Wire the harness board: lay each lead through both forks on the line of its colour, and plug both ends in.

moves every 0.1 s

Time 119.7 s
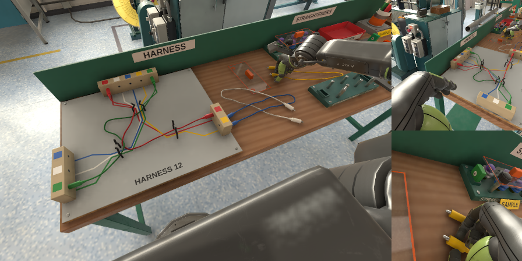C556 R583621400492600503526499596004t518533606i518561608m507543574r490540566l479539559e611545310 L359553280559580487470507405096t515512623i521394624m504394625r487393622l472396602e371526209 E477557

Ri500495500
Ri499500500
Rt501506497i502493496m500500499r500500499l500501499
Rt502515491i503486490m500500497r500500497l500500498
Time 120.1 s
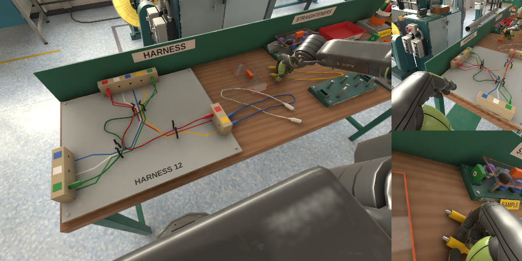C556 R583621400492600503526499596002t518534606i518558608m507543574r490540565l479539559e611545310 L359553280559580487470507405096t515512623i521394624m504394625r487393622l472396602e371526209 E477557

Rt503522485i505479484l501500497
R500493499t503521487i504481486m500500497r500500497l501500497
R500484499t503522487i504479486m500500497r500500497
R500471499t503521488m500500497l500500498
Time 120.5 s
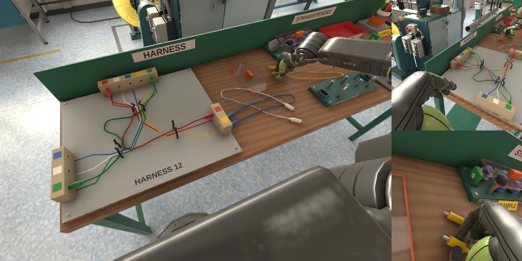C556 R583620399492600503526500596000t518536604i519557606m507543571r490540562l479539556e612545309 L359553280559580487470507405096t515512623i521394624m504394625r487393622l472396602e371526209 E477557

R499459499500501501500m500500497r500500497l500500498
R498448499500502502500m500500497l500500498
R496442499501502504500
R495439498502502506500i505479484m500500497r500501498l500501498
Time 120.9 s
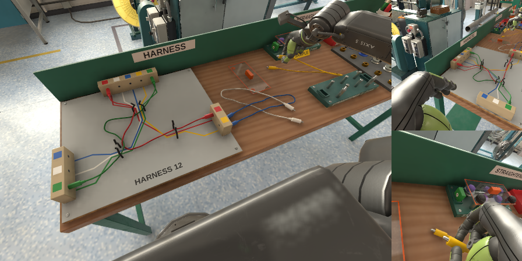C556 R581597400488599504529499596000t518536605i519557607m507543567r491540559l479539554e615543306 L359553280559580487470507405096t515512623i521394624m504394625r487393622l472396602e371526209 E477557

R495439498502502507500
R495439499502502507500
R494440499501503506500m500501498r499501498l500501499
R493440499501503503500e493483507
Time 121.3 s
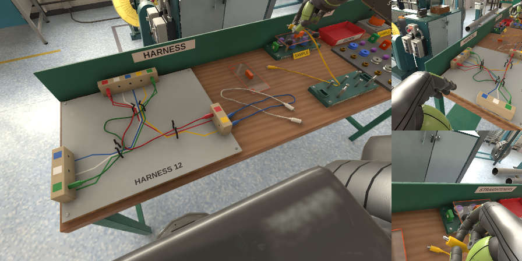C556 R579574400479598507532499595000t518536605i519557607m507543565r491541557l479540552e614540306 L359553280559580487470507405096t515512623i521394624m504394625r487393622l472396602e371526209 E477557

R494439499501502501500
R494439499500502501500
R494439499500503502500m500501499r500502499l500501499
R494438498501503504500
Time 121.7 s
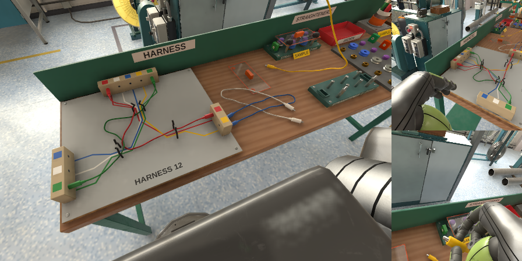C556 R575544400476597509536500593000t518536605i519557607m507544563r490542556l478541551e609530311 L359553280559580487470507405096t515512623i521394624m504394625r487393622l472396602e371526209 E477557

R494440498502502506500
R494440498503502506500e483471506
R494439499503503505500
R494439499504503504500
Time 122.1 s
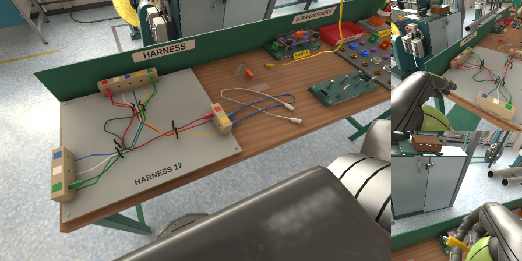C556 R573521400470594513539500592000t518536605i519557607m507545562r490543555l478542551e601518314 L359553280559580487470507405096t515512623i521394624m504394625r487393622l472396602e371526209 E477557

R493440499505502504500
R494442498507502504500
R495445498509502504500
R496450498510502503500
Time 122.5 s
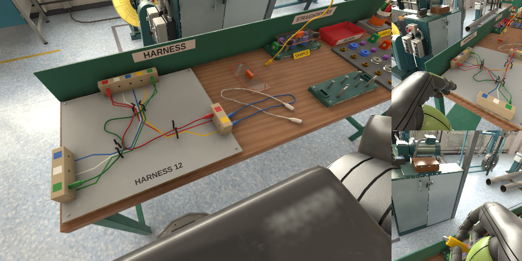C556 R570492401464590524542493590000t518536605i519557607m507545562r490543555l478542551e590505315 L359553280559580487470507405096t515512623i521394624m504394625r487393622l472396602e371526209 E477557

R496455499509502502500
R497462499507502501500
R497471499505501500500
R498479499504501500500
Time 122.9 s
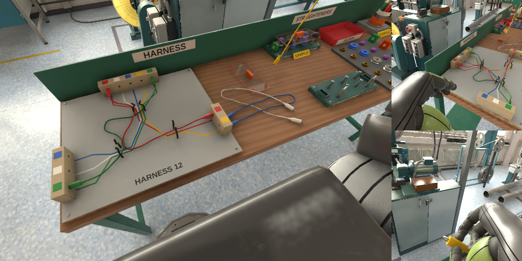C556 R568475401463586534545484588000t518536605i519557607m507545562r490543555l478542551e581496314 L359553280559580487470507405096t515512623i521394624m504394625r487393622l472396602e371526209 E477557

R500486499
hold
R502498499501500500500
hold
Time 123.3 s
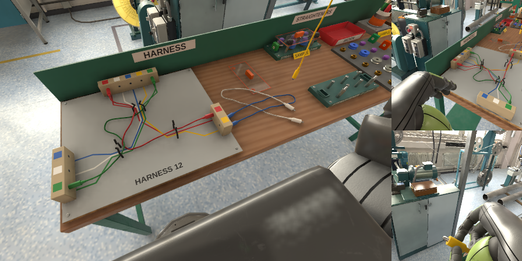C556 R567472401463585536545482587000t518536605i519557607m507545562r490543555l478542551e578494314 L359553280559580487470507405096t515512623i521394624m504394625r487393622l472396602e371526209 E477557

hold
hold
hold
hold
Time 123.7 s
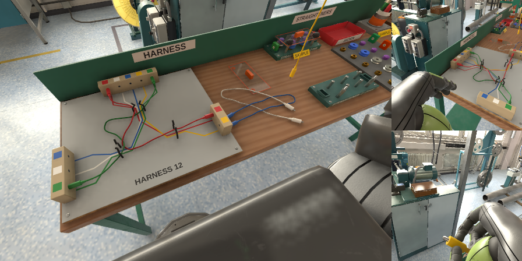C556 R567472401463585537545482587000t518536605i519557607m507545562r490543555l478542551e578494314 L359553280559580487470507405096t515512623i521394624m504394625r487393622l472396602e371526209 E477557

R502499499
hold
R502499499
hold
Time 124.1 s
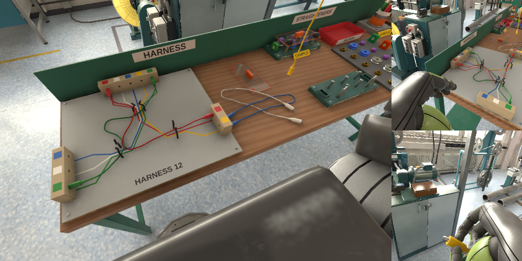C556 R567472401463585537545482587000t518536605i519557607m507545562r490543555l478542551e578494314 L359553280559580487470507405096t515512623i521394624m504394625r487393622l472396602e371526209 E477557

hold
Rt503520488i505478483
hold
hold
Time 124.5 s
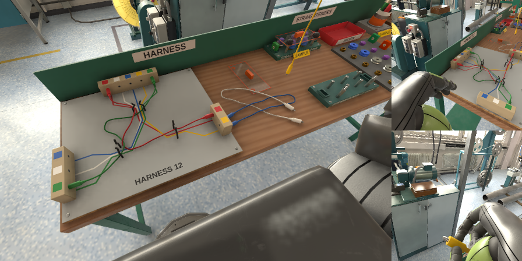C556 R568472401463585537545482587000t518536605i519556607m507545562r490543555l478542551e578494314 L359553280559580487470507405096t515512623i521394624m504394625r487393622l472396602e371526209 E477557

hold
hold
hold
hold
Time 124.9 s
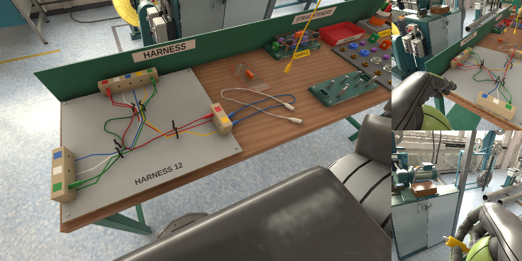C556 R568472401463585537545482587000t518536605i519556607m507545562r490543555l478542551e578494314 L359553280559580487470507405096t515512623i521394624m504394625r487393622l472396602e371526209 E477557

hold
hold
hold
hold
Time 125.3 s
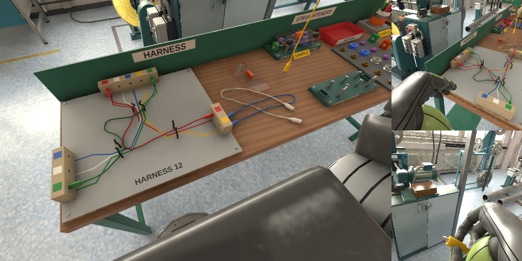C556 R568472401463585537545482587000t518536605i519556607m507545562r490543555l478542551e578494314 L359553280559580487470507405096t515512623i521394624m504394625r487393622l472396602e371526209 E477557

hold
hold
hold
hold
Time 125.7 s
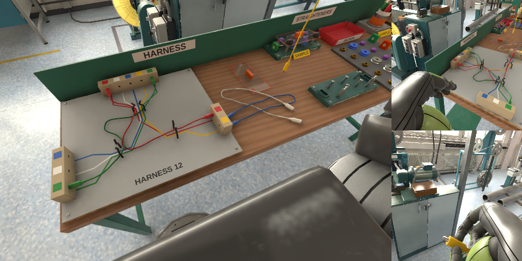C556 R568472401463585537545482587000t518536605i519556607m507545562r490543555l478542551e578494314 L359553280559580487470507405096t515512623i521394624m504394625r487393622l472396602e371526209 E477557

hold
hold
hold
hold
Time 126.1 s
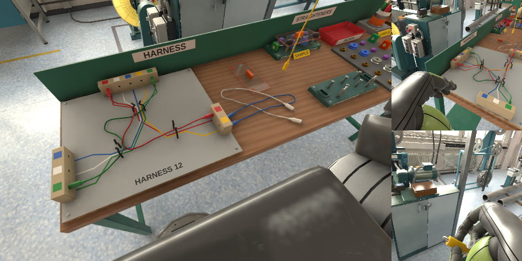C556 R568472401463585537545482587000t518536605i519556607m507545562r490543555l478542551e578494314 L359553280559580487470507405096t515512623i521394624m504394625r487393622l472396602e371526209 E477557

B501500501
B507502511
B517506528
B525510542
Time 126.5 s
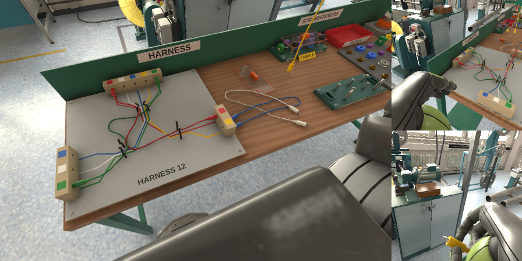C556 R568471401462585537545482587000t518536605i519556607m507545562r490543555l478542551e576494315 L359553281559580488470507405096t515512623i521394624m504394625r487393622l472396602e370526211 E477557

B528511545
B523509536
B512504518
hold
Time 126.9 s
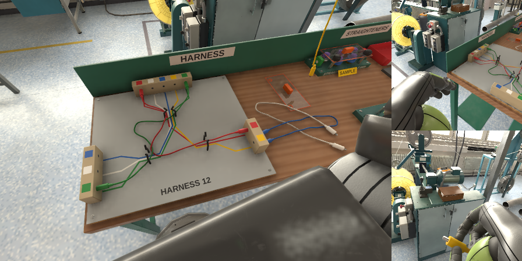C557 R567472401464586536545482588000t518536605i519556607m507545562r490543555l478542551e580494311 L360555280560579487470507405096t515512623i521394624m504394625r487393622l472396602e374526207 E477557

hold
R510499494
hold
hold
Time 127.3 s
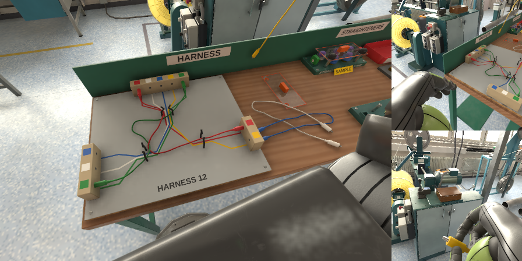C556 R568471401463585537545482587000t518536605i519556607m507545562r490543555l478542551e577494315 L359552280559580488470508405096t515512623i521394624m504394625r487393622l472396602e370526210 E477557

hold
hold
hold
hold
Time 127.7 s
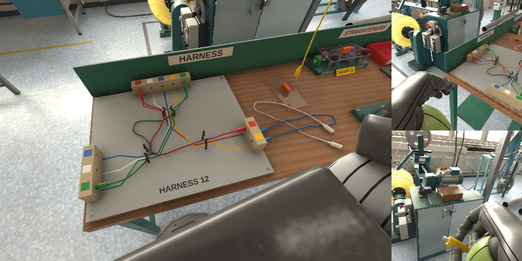C556 R567472401463586537545482587000t518536605i519556607m507545562r490543555l478542551e579494313 L359553280559580487470507405096t515512623i521394624m504394625r487393622l472396602e372526209 E477557

R503499498
hold
L500500501
hold
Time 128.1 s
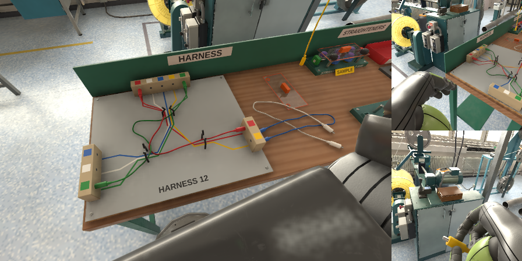C556 R567472401463585537545482587000t518536605i519556607m507545562r490543555l478542551e578494314 L359553280559580487470507405096t515512623i521394624m504394625r487393622l472396602e371526210 E477557

Rt504520489i506478482
hold
R502499498
hold
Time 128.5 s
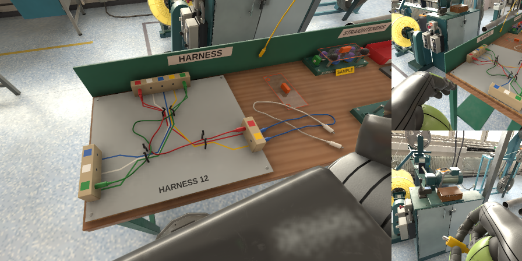C556 R567472401463585537545482587000t518536605i519556607m507545562r490543555l478542551e578494314 L359553280559580487470507405096t515512623i521394624m504394625r487393622l472396602e371526209 E477557

hold
hold
hold
hold
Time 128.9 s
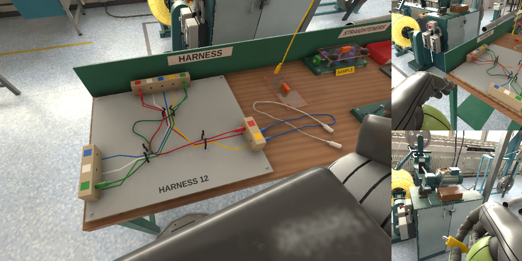C556 R567472401463585537545482587000t518536605i519556607m507545562r490543555l478542551e578494314 L359553280559580487470507405096t515512623i521394624m504394625r487393622l472396602e371526209 E477557

hold
hold
hold
hold
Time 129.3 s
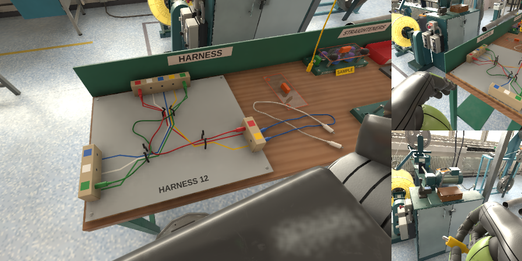C556 R567472401463585537545482587000t518536605i519556607m507545562r490543555l478542551e578494314 L359553280559580487470507405096t515512623i521394624m504394625r487393622l472396602e371526209 E477557

hold
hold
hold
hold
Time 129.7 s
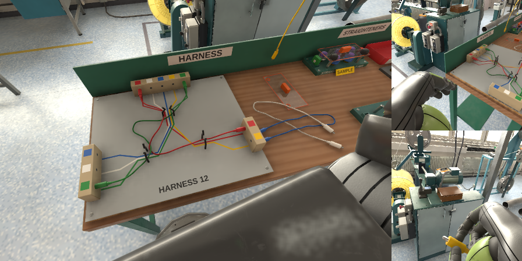C556 R567472401463585537545482587000t518536605i519556607m507545562r490543555l478542551e578494314 L359553280559580487470507405096t515512623i521394624m504394625r487393622l472396602e371526209 E477557

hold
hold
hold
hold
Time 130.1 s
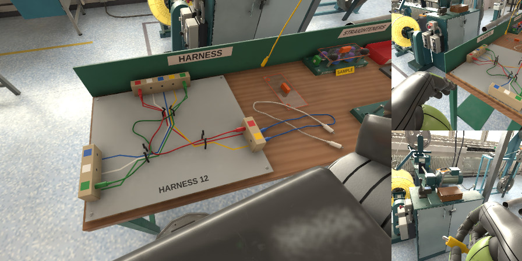C556 R567472401463585537545482587000t518536605i519556607m507545562r490543555l478542551e578494314 L359553280559580487470507405096t515512623i521394624m504394625r487393622l472396602e371526209 E477557

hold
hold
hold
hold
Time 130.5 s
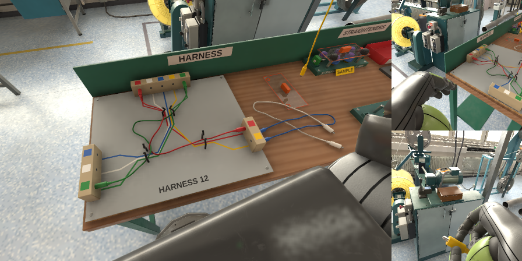C556 R567472401463585537545482587000t518536605i519556607m507545562r490543555l478542551e578494314 L359553280559580487470507405096t515512623i521394624m504394625r487393622l472396602e371526209 E477557

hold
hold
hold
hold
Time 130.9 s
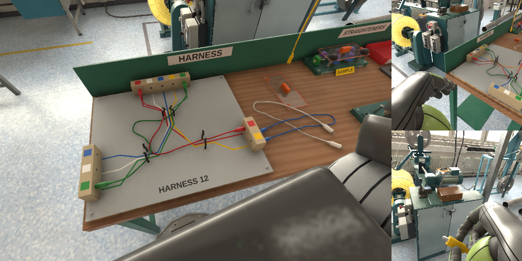C556 R567472401463585537545482587000t518536605i519556607m507545562r490543555l478542551e578494314 L359553280559580487470507405096t515512623i521394624m504394625r487393622l472396602e371526209 E477557

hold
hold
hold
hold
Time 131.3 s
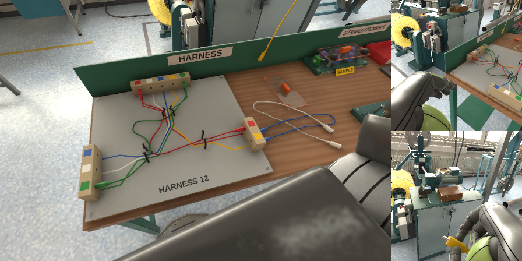C556 R567472401463585537545482587000t518536605i519556607m507545562r490543555l478542551e578494314 L359553280559580487470507405096t515512623i521394624m504394625r487393622l472396602e371526209 E477557

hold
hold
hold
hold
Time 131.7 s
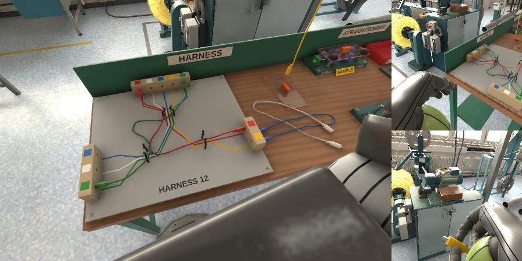C556 R567472401463585537545482587000t518536605i519556607m507545562r490543555l478542551e578494314 L359553280559580487470507405096t515512623i521394624m504394625r487393622l472396602e371526209 E477557

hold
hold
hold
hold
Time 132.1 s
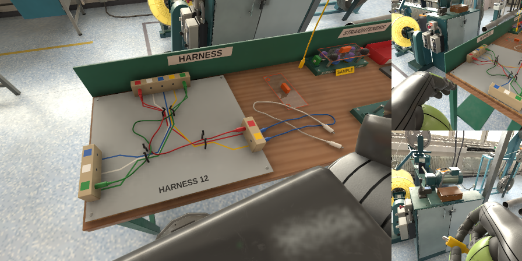C556 R567472401463585537545482587000t518536605i519556607m507545562r490543555l478542551e578494314 L359553280559580487470507405096t515512623i521394624m504394625r487393622l472396602e371526209 E477557

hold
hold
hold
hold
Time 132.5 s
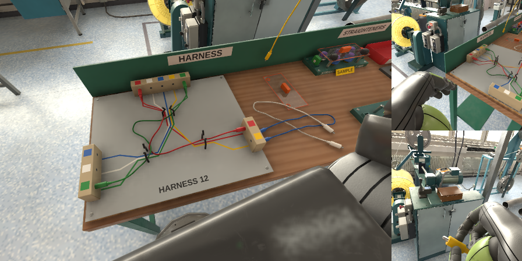C556 R567472401463585537545482587000t518536605i519556607m507545562r490543555l478542551e578494314 L359553280559580487470507405096t515512623i521394624m504394625r487393622l472396602e371526209 E477557

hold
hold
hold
Rt502520489i505478481
